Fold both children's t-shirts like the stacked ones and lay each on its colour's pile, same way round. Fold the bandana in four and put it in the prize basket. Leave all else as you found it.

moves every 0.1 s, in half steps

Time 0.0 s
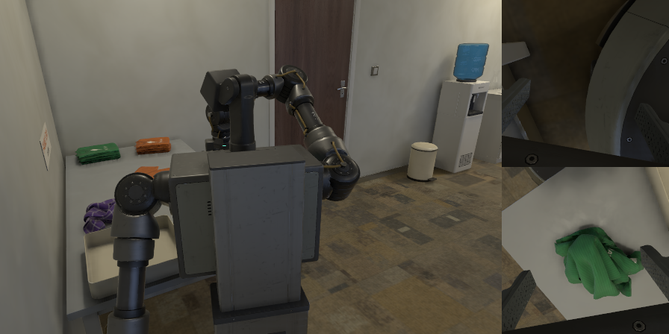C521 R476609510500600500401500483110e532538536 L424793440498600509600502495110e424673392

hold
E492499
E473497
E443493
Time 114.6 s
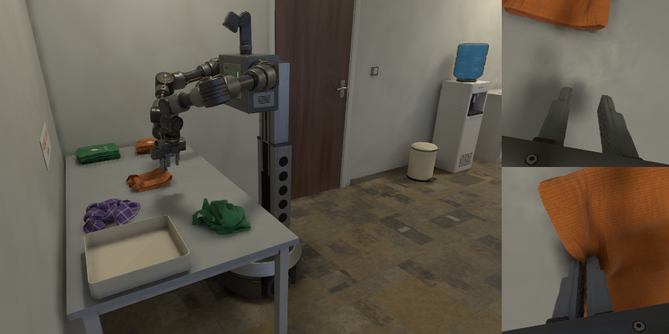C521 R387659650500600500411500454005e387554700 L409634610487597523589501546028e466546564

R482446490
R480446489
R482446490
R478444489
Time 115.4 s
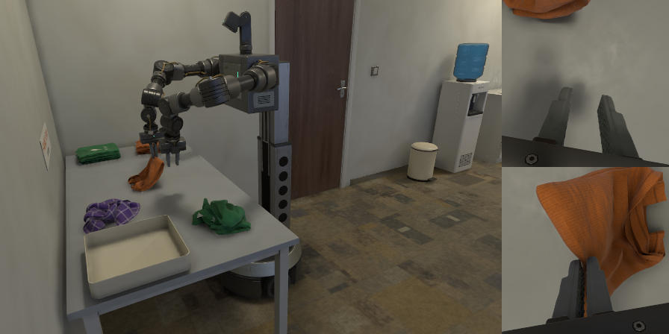C521 R378637645500600500411500454005e387539700 L409634610487597523589501546028e466546564

R472442487
R470442489
R472444489
R475446492
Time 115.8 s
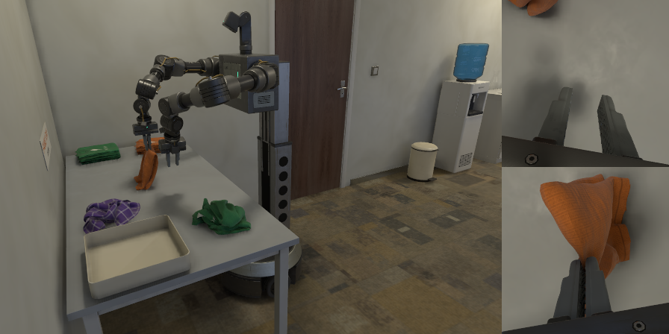C521 R372624643500600500411500454004e389532698 L409634610487597523589501546028e466546564

R480448499
R479448503
R478448505
R480448506
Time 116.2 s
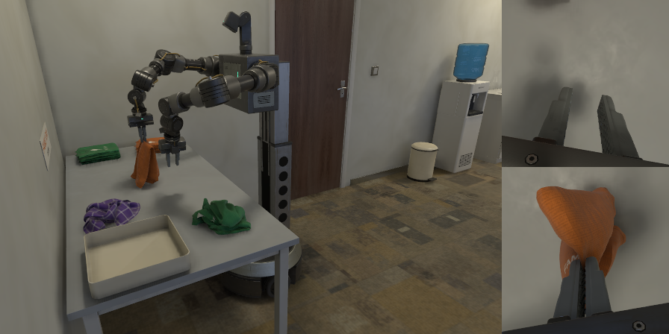C521 R368614643500600500411500454004e390526698 L409634610487597523589501546028e466546564

R481448504
R481450504
R483452502
R489468504
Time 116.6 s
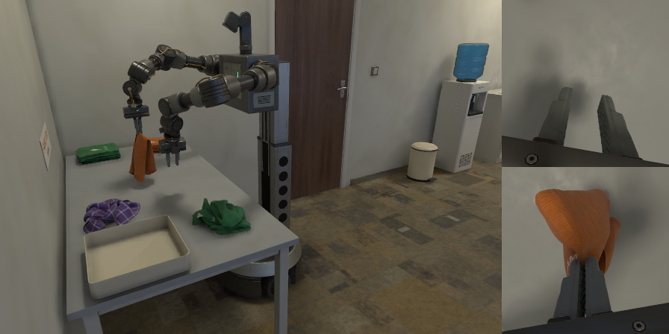C521 R364605643500600500411501454004e391520698 L409635610487597523589501546028e466546564

hold
hold
hold
hold
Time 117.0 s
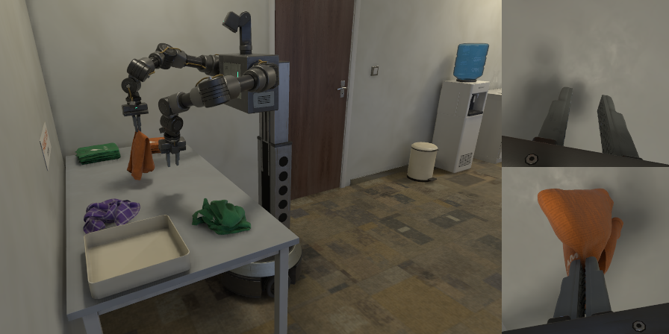C521 R363603644500600500411500454004e391519698 L409635610487597523589501546028e466546564

hold
R500500500
hold
hold
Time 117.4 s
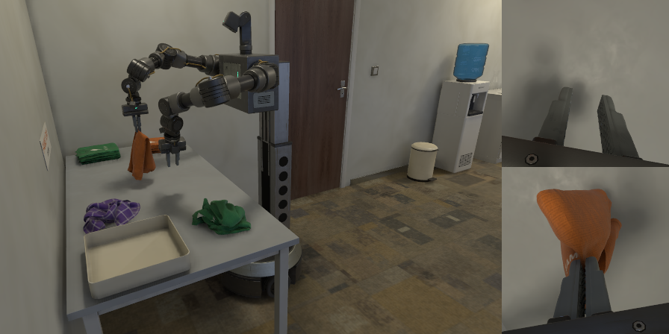C521 R363603644500600500411500454004e391520698 L409634610487597523589501546028e466546564

hold
hold
hold
hold
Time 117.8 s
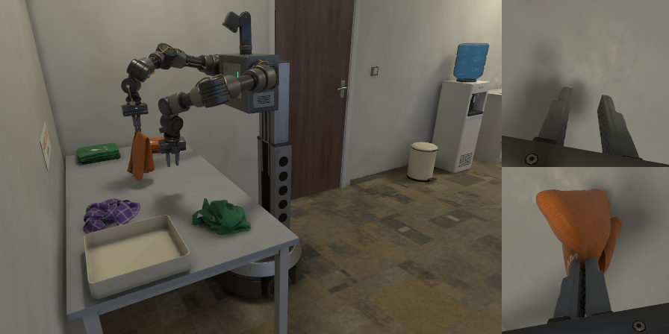C521 R363603644500600500411500454004e391520698 L409635610487597523589501546028e466546564

hold
hold
hold
hold
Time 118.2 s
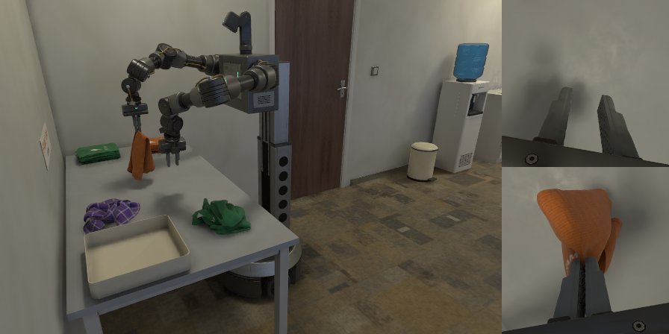C521 R363603644500600500411500454004e391520698 L409635610487597523589501546028e466546564

hold
hold
hold
hold
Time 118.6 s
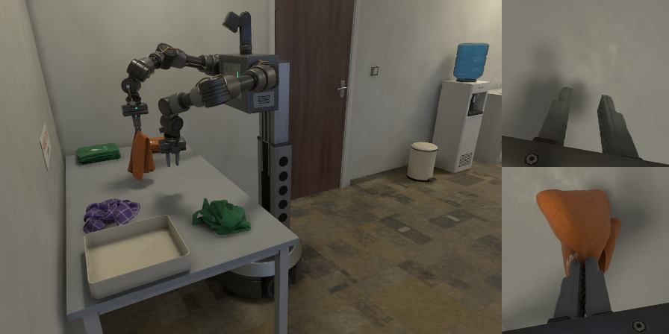C521 R363603644500600500411500454004e391520698 L409635610487597523589501546028e466546564

hold
R492496517500514500500
R484496533500526500500
R477494546500534500500
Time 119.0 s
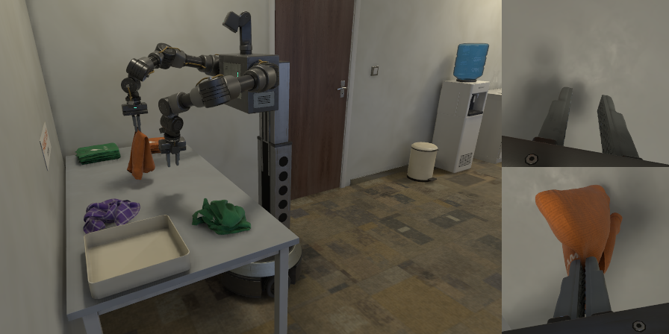C521 R362602646500600500408500462004e389519701 L409635610487597523589501546028e466546564

R477494546500534500500
R477494546500534500500
R478494542500534500500e476488540
R478494544502534500500e481484539
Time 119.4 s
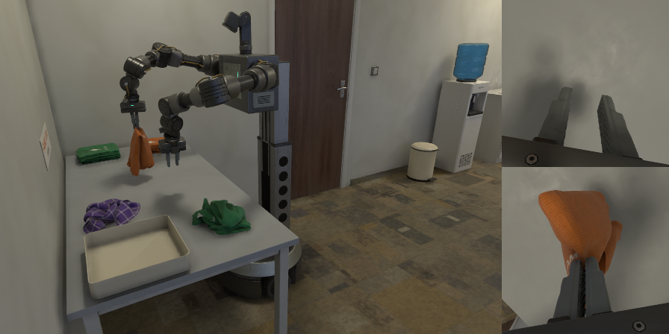C521 R357602655500600500401500484004e383518710 L409635610487597523589501546028e466546564

R478494542502532500500
R478494544500534500500
R478494544500534500500e482488543
R477494546500534500500e484486542
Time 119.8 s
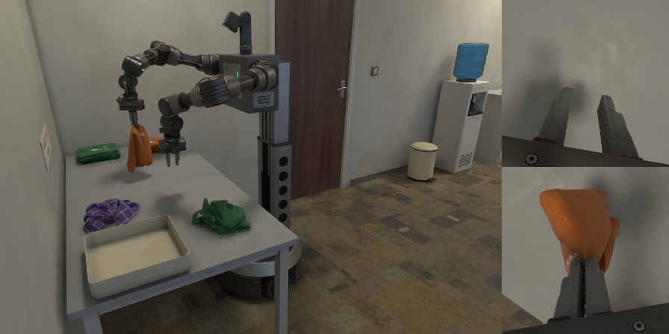C521 R353601664500600500400500507004e380516718 L409635610487597523589501546028e466546564

R478494544500534500500
R479494545500534500500
R480494543500534500500
R478494542500534500500e487492538
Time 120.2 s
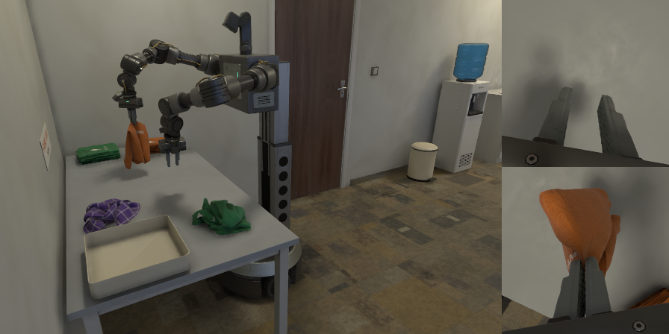C521 R349600672500600500404500527004e376515726 L409634610487597523589501546028e466547564

R478496544500534500500e490488535
R478494544500534500500e491488537
R478494544500532500500
R478494544500534500500
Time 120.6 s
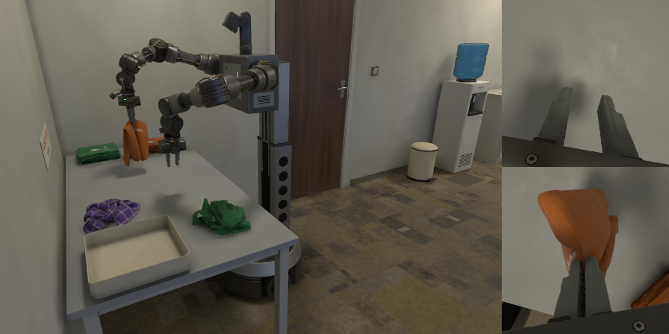C521 R345599680500600500412500548004e375513733 L409635610487597523589501546028e466547564

R478494544500534500500
R478494544500534500500
R478494544502534500500
R478494544502534500500e495496532
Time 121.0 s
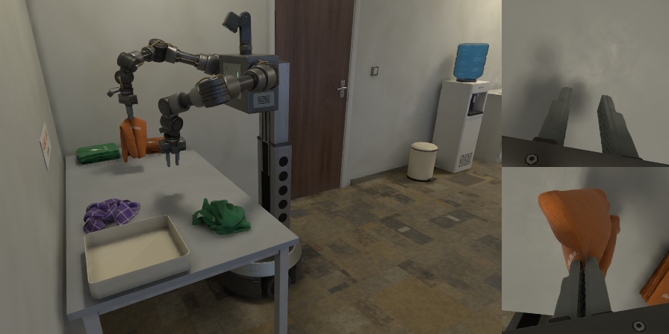C521 R340598690500600500428500569004e373513740 L409635610487597523589501546028e466546564

R478494542500534502500e497488532
R478494544500534502500e498486534
R480494545500534500500
R478494544500534500500
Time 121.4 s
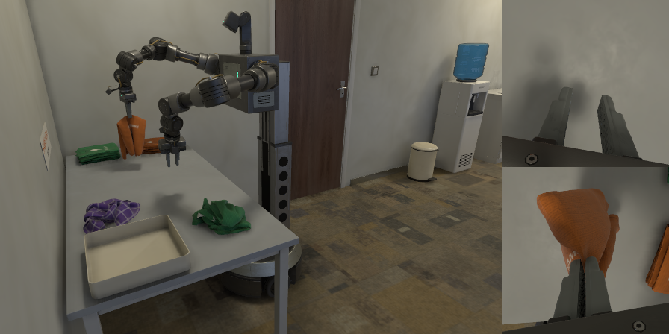C521 R336597697500600500443499582004e372512746 L409635610487597523589501546028e466546564

R478496544500534500500
R478496544500534500500
R478496544500534500500
R480496543500534500500
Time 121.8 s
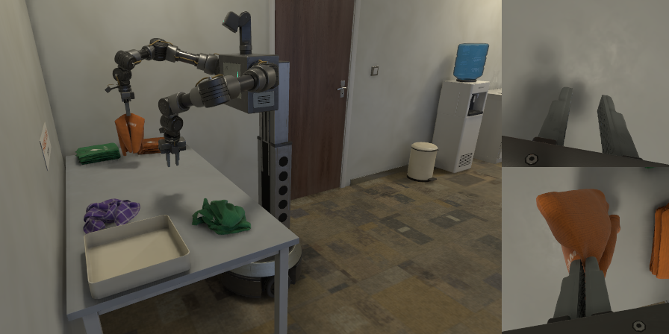C521 R331596707500600500466500594004e371513752 L409635610487597523589501546028e466546564

R481500545500534500500e498498526
R483502545500534500500e500494527
R481502545500534500500e502496529
R484502543500534502500
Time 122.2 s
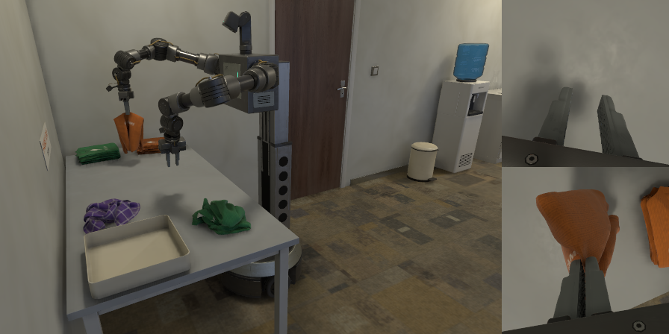C521 R328596716500600500488500599004e371512757 L409635610487597523589501546028e466546564

R481502545500534502500
R481502545500534500500
R481502545500534500500
R481502545502534500500
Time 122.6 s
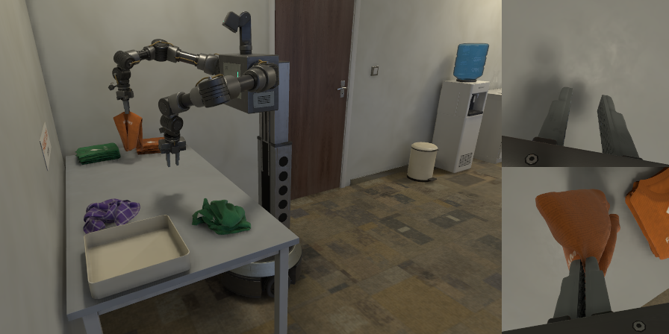C521 R324597725500600500512500599004e371514763 L409634610487597523589501546028e466546564

R483504545502534500500
R483504545500536500500
R483504545500536500500
R481502545500536500500
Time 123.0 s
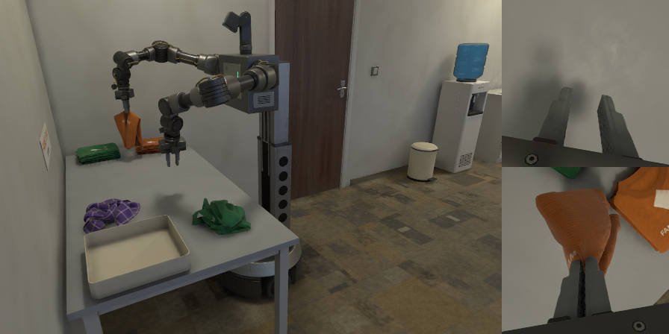C521 R321597734500600500535500594004e370516768 L409635610487597523589501546028e466546564

R481502545500534500500
R481502545500534500500
R481502545500534500500
R481502545500536500500
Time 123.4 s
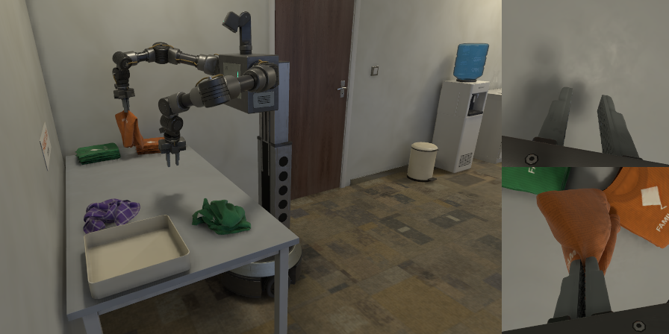C521 R317598741500600500553500585004e370518771 L409635610487597523589501546028e466546564

R483504545500534500500
R483504545502534500500e504498511
R481502545502534502500e502496509
R481500545500536502500e500500508
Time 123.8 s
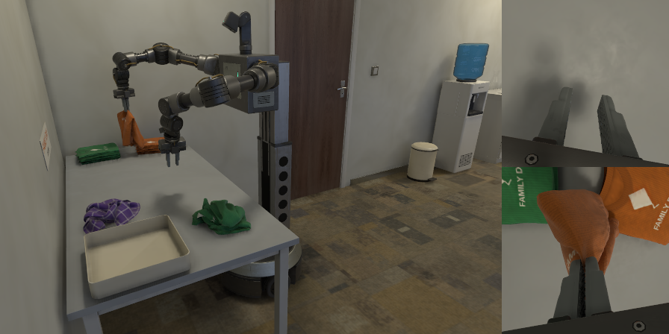C521 R314599751500600501571500570004e370518773 L409635610487597523589501546028e466546564

R482502543500534500500
R481504545500534500500
R481504545500534500500
R481502545500534500500
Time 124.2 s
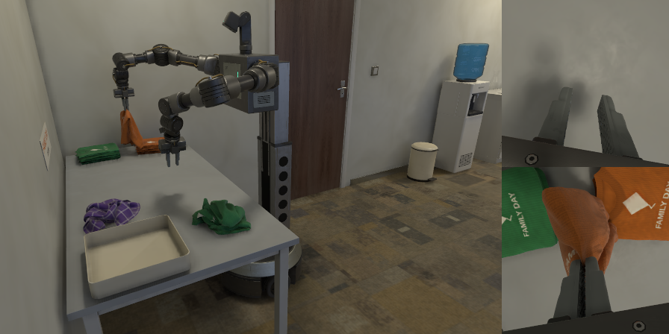C521 R310600760500600500587500549004e370521773 L409635610487597523589501546028e466546564

R483502545500534500500
R484502543502536500500
R484502542502534500500e494518480
R488502526500522500500
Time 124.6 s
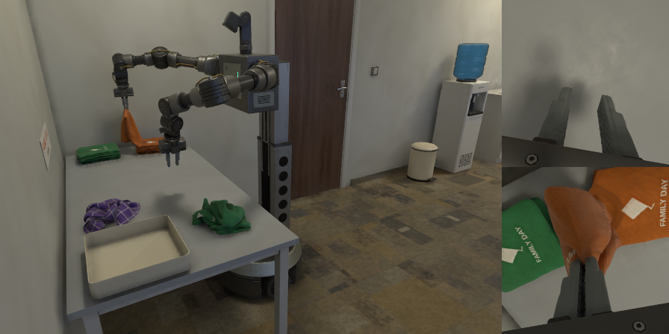C521 R307600769500600500596500527004e369525770 L409634610487597523589501546028e466546564

hold
R500498502
hold
hold
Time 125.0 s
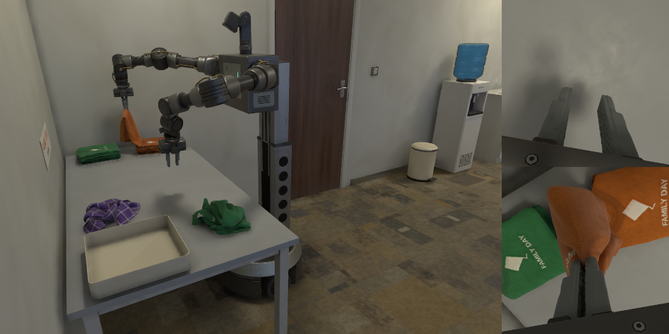C521 R306600771500600500597500523004e368526769 L409635610487597523589501546028e466546564

hold
hold
hold
hold
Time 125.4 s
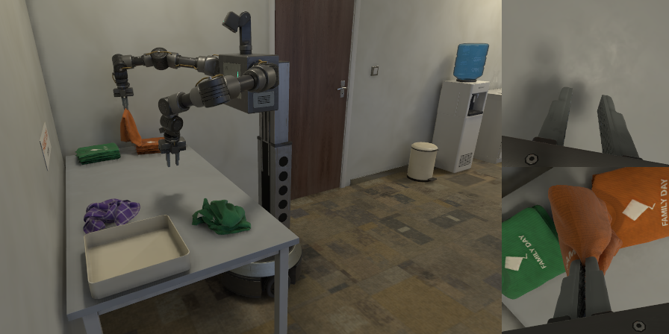C521 R306600771500600500597500523004e368526769 L409635610487597523589501546028e466546564

hold
hold
hold
hold
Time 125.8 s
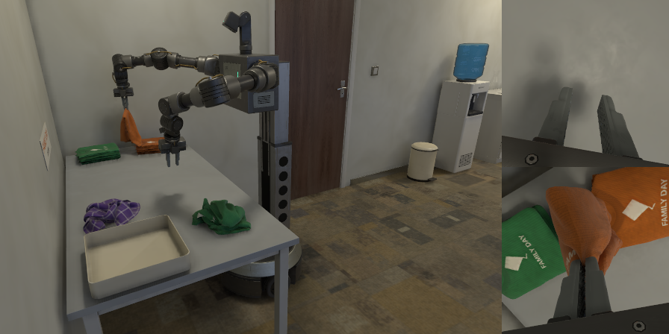C521 R306600771500600500597500523004e368526769 L409634610487597523589501546028e466546564

hold
hold
hold
hold
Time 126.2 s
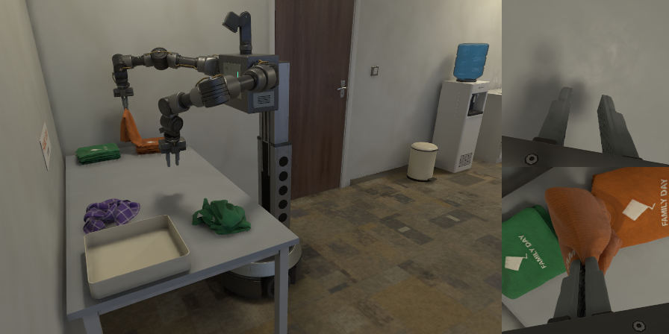C521 R306600771500600500597500523004e368526769 L409635610487597523589501546028e466546564

hold
hold
hold
hold
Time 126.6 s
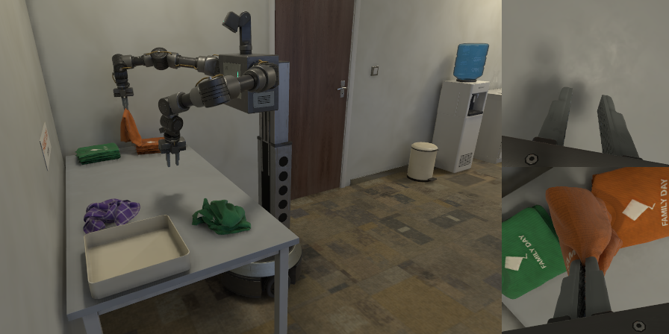C521 R306600771500600500597500523004e368526769 L409635610487597523589501546028e466546564

hold
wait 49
R481496496497500512500
R461490489495500523500
R450484486493500531500
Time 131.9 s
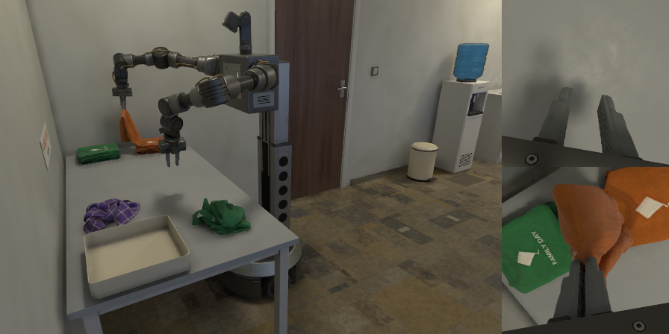C521 R301599769491600498597509523004e369525773 L409635610487597523589501546028e466546564

R453486489491500529500
R482506496494500519500
R514528503
R535534508498500508500
